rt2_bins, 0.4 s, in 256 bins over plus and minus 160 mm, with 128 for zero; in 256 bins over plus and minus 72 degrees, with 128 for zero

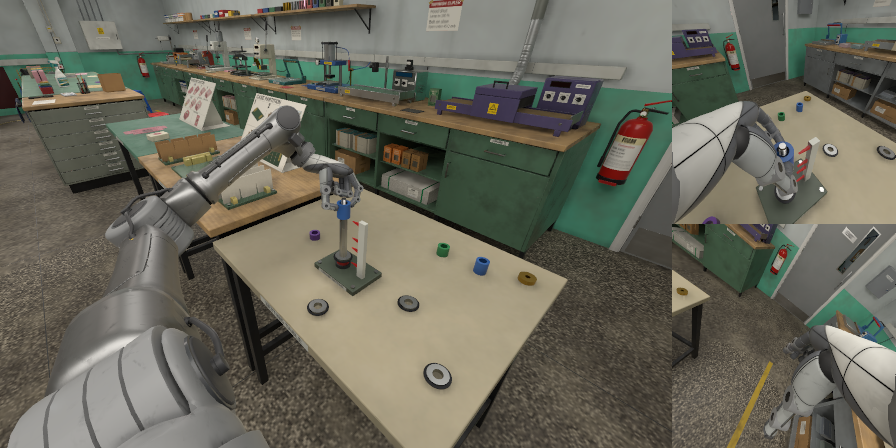R 577 -310 1108, 0 0 -100, 100 0 0, 104, tips 9 -10 133, 25 112 135, 7 113 135, -11 113 131. L 554 542 955, -14 -51 -85, -97 26 0, 16, tips 16 -28 122, 18 -72 123, 7 -48 68, -12 -47 60. Base. Head 49 32. Camera 113 69 1310, 56 64 -53, 75 -66 0

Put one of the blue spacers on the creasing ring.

0 128 128 128 128 128 128 0 128 128 128 128 128 128 128 128 128 128 128 128 128 128 70 128 128 128 252 128 128 128 128 128 128 128 128 128 128 128 128 128 128 128 128 128
